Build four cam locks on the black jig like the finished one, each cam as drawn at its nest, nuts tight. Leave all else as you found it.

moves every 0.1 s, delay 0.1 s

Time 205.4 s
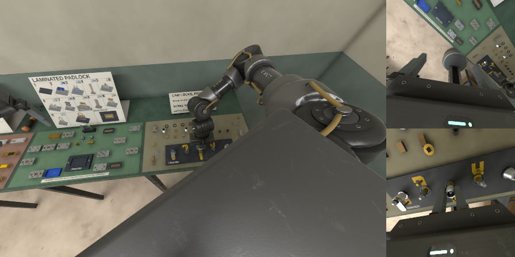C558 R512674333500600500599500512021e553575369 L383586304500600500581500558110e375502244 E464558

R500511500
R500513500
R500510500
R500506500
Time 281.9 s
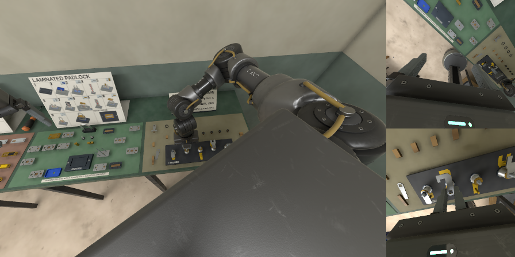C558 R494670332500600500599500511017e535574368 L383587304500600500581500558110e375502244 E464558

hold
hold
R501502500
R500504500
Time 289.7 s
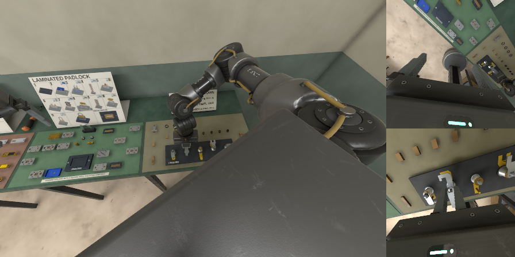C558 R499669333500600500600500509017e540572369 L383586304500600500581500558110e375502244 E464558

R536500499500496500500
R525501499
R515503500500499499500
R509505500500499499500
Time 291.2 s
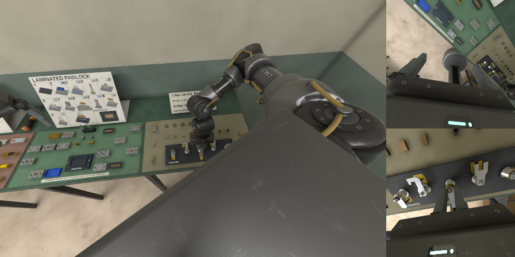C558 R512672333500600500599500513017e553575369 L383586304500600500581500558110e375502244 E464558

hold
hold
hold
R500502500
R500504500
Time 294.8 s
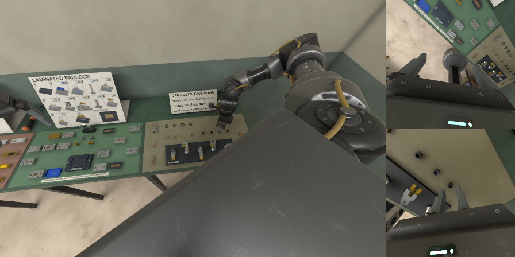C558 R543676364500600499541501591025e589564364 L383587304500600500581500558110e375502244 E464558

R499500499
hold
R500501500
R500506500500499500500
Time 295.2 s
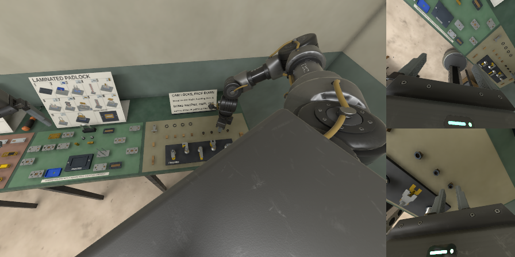C558 R543676364500600500541500591025e588565365 L383587304500600500581500558110e375502244 E464558

R500511500500498500500
R500513500500498500500
R500513500
R500510499
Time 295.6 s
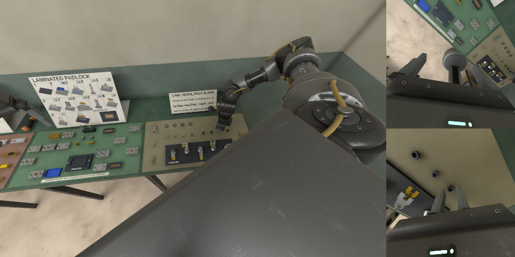C558 R543681365500600500539500592025e587567364 L383587304500600500581500558110e375502244 E464558

R500506500
R500503500
hold
hold
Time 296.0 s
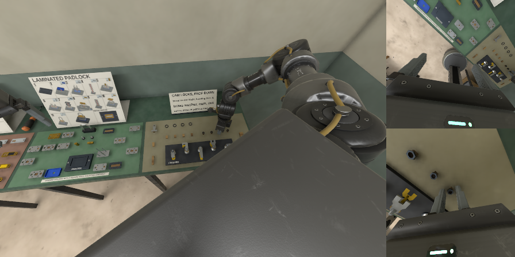C558 R543683364500600500539500592025e586569364 L383587304500600500581500558110e375502244 E464558

R500499500500500500475
hold
hold
hold
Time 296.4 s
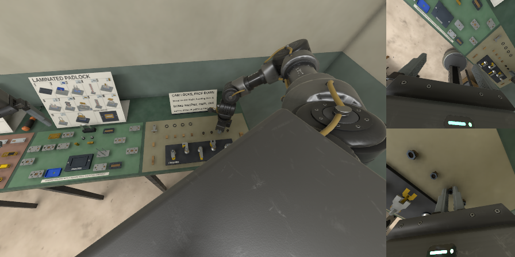C558 R543683365500600500539500592013e586569364 L383587304500600500581500558110e375502244 E464558

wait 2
R500492499
R500484499500499500500
R500475499500496500500
R501469497500491500500
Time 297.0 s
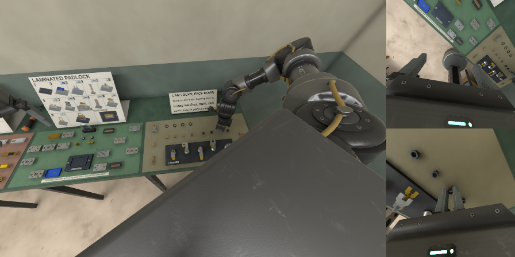C558 R543678364500600500537500593012e589565364 L383587304500600500581500558110e375502244 E464558

R503474488500478500500e509483499
R506483477500465500500
R508493469500455499500
R509498465499448499500
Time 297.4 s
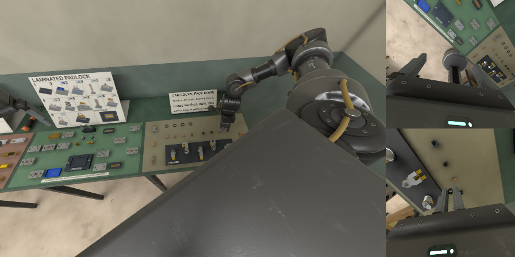C558 R544669359499600501508499600012e592560364 L383586304500600500581500558110e375502244 E464558

R510500465499447500500e509506494
R509500467499451500500e510508494
R507500472500461500500e506507496
R506501477500472500500e503505498
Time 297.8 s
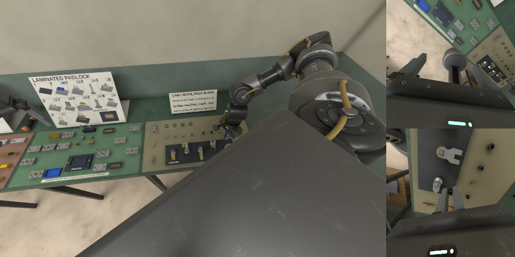C558 R548669345500600500438500578012e595563361 L383586304500600500581500558110e375502244 E464558

R504503485500483500500
R502505492500490500500
R500504497499495500500
R500501499
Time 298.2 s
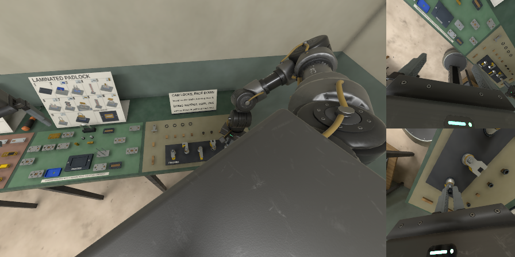C558 R550670338500600500417500556012e596565361 L383586304500600500581500558110e375502244 E464558

R500500500500500500500
hold
hold
R500501500
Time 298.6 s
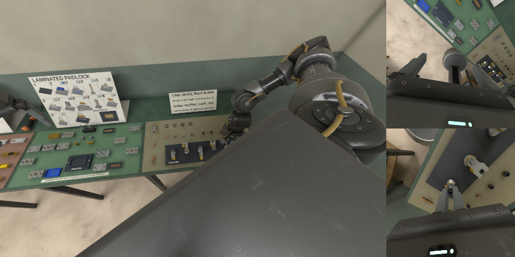C558 R550670338500600500416500555012e596565361 L383586304500600500581500558110e375502244 E464558

R500503500
R500504500
R500504500
R500503500
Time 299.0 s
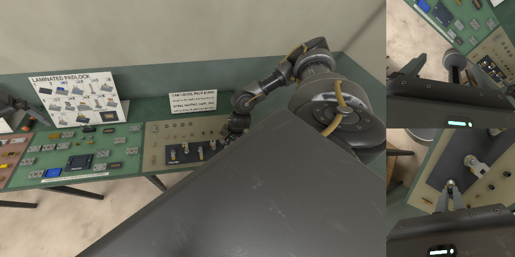C558 R550672338500600500417500555012e596566361 L383586304500600500581500558110e375502244 E464558

R500503500
hold
hold
hold
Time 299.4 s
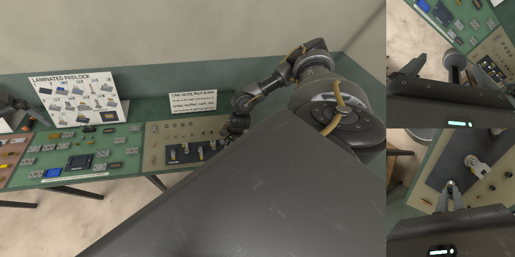C558 R550672338500600500416500555012e595566361 L383586304500600500581500558110e375502244 E464558

R500501500
R500502500
R500503499
R500503499500502500500
R500502500500510500500
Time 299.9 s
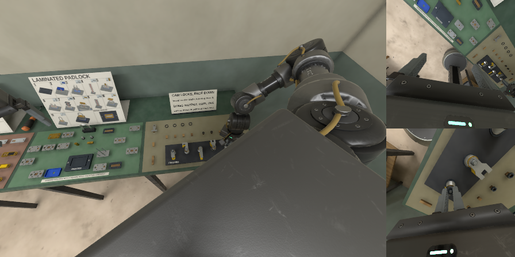C558 R550673338500600500417500556012e595567361 L383586304500600500581500558110e375502244 E464558

R500501500500522500500
R500501500500539500500
R500501500500553500500e500500500
R500501500500559500500
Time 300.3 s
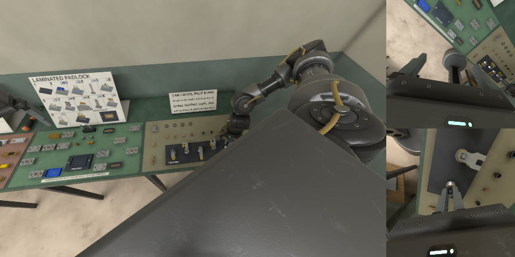C558 R550673338500600500447500585012e596567361 L383586304500600500581500558110e375502244 E464558

R500501500500560500500
R500501500500561500500
R500501500500561500500e501500500
R500501500500561500500
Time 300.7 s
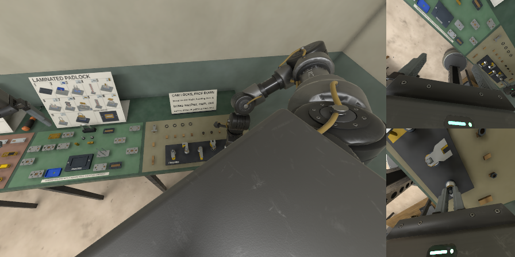C558 R550674338500600500531500595012e596568360 L383587304500600500581500558110e375502244 E464558

R500501500500560500500
R500501500500561500500
R500501500500560500500
R500501500500561500500e498501500
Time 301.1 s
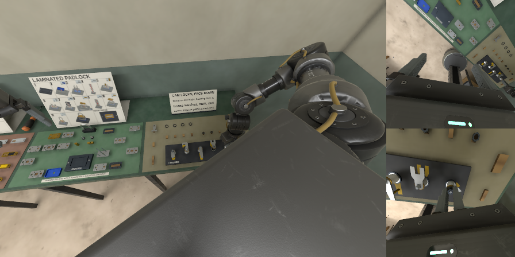C558 R550674338500600500593500536012e597569360 L383587304500600500581500558110e375502244 E464558

R500501500500561500500
R500501500500560500500
R500501500500560500500
R500501500500560500500e499501500
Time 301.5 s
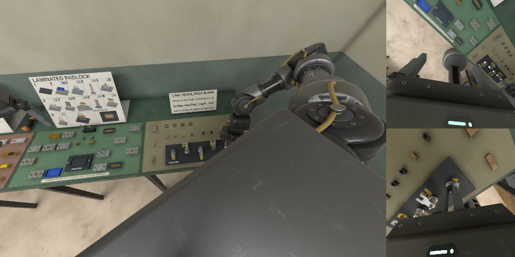C558 R550674338500600500587500451012e597569359 L383587304500600500581500558110e375502244 E464558

R500501500500560500500
R500501500500561500500
R500501500500560500500
R500501500500560500500e501501500
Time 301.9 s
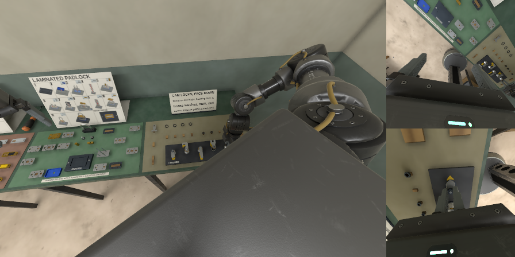C558 R550674338500600500507500400012e598570359 L383587304500600500581500558110e375502244 E464558

R500501500500561500500
R500501500500560500500
R500501500500558500500e499501500
R500501500500547500500
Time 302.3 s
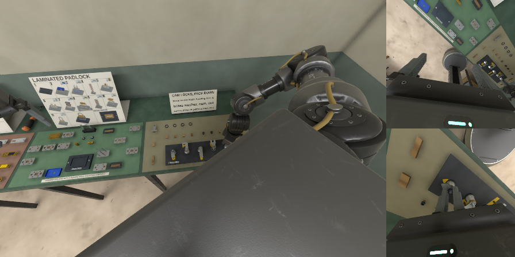C558 R550674338500600500435500424012e598570359 L383587304500600500581500558110e375502244 E464558

R500501500500531500500
R501501500500516500500
hold
R500501500500501500500
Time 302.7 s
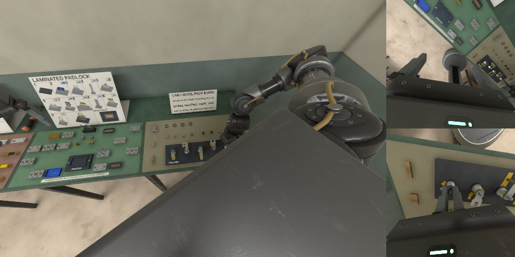C558 R550674338500600500411500455012e598570359 L383586304500600500581500558110e375502244 E464558

hold
R500501500500500500510
R500501500500500500507
hold
R500500500500499500500
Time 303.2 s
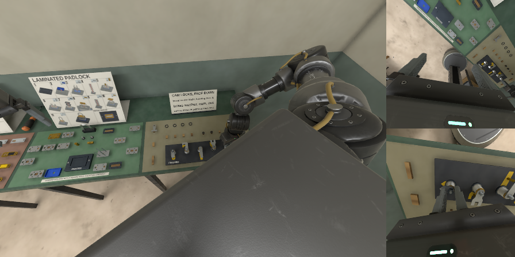C558 R550674338500600500410500456020e598570359 L383586304500600500581500558110e375502244 E464558

R500500500500497500500
R500500500500489500500
R500500500500478500500
R500500500500462500500e499497502
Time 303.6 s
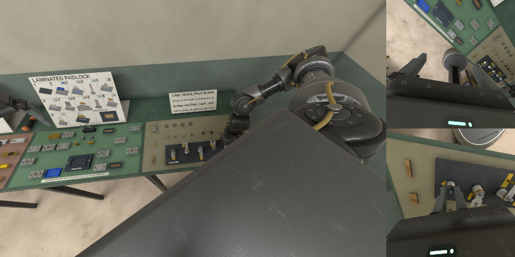C558 R550674338500600500414500450019e598570359 L383586304500600500581500558110e375502244 E464558

R500500500500448500500
R500499500500441500500
R501499499500440500500
R501500499500440500500e499498501
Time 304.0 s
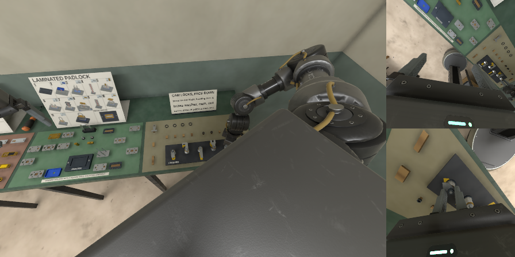C558 R550674338500600500476500403019e598570359 L383587304500600500581500558110e375502244 E464558

R500500500500441500500
R499500500500440500500
R500500500500440500500
R500500500500440500500e498499501
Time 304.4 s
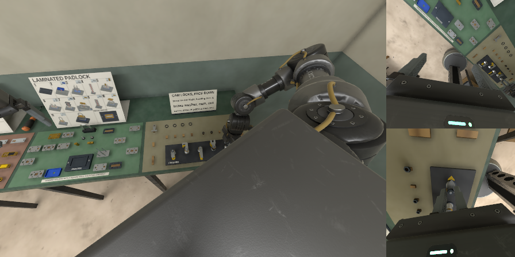C558 R550674338500600500550500414019e597570359 L383587304500600500581500558110e375502244 E464558

R500499500500440500500
R500499500500440500500
R500500500500440500500e500497502
R500500500500440500500
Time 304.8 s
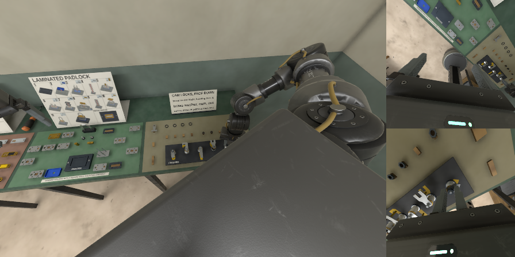C558 R550674338500600500599500484019e597569359 L383587304500600500581500558110e375502244 E464558

R500500500500440500500
R500500500500440500500e498499501
R500500500500439500500
R500499500500440500500
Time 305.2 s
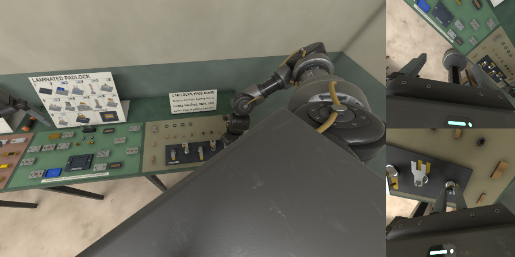C558 R550674338500600500575500566019e596569360 L383587304500600500581500558110e375502244 E464558

R500500499500440500500e500497502
R500500499500440500500
R500500500500440500500
R500499500500440500500
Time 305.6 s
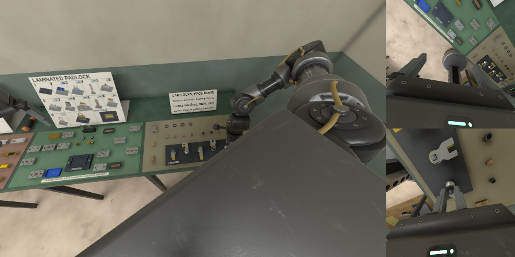C558 R550674338500600500496500600019e595568360 L383587304500600500581500558110e375502244 E464558

R500500500500443500500e499497502
R500500500500454500500
R500500500500469500481
R500500500499484500500
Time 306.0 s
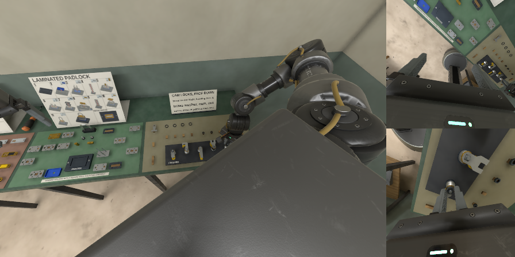C558 R550674338500600500425500566019e595567361 L383587304500600500581500558110e375502244 E464558

hold
R500499500500499500500
hold
hold
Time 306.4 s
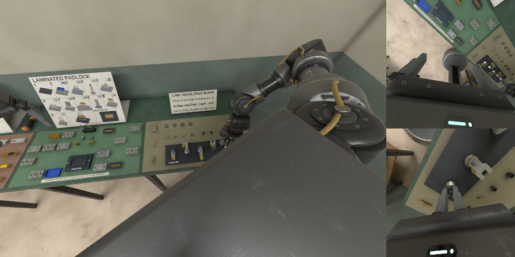C558 R550674338500600500416500555012e595567361 L383587304500600500581500558110e375502244 E464558

hold
hold
R500500500500511500500
R500500500500524500500
R500500500500539500500
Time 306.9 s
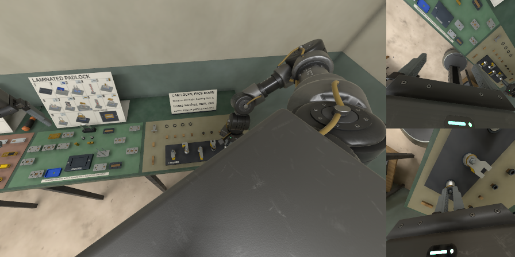C558 R550674338500600500427500568012e595567361 L383587304500600500581500558110e375502244 E464558

R500500500500552500500
R500500500500559500500e500501499
R500500500500560500500
R500500500501560500500
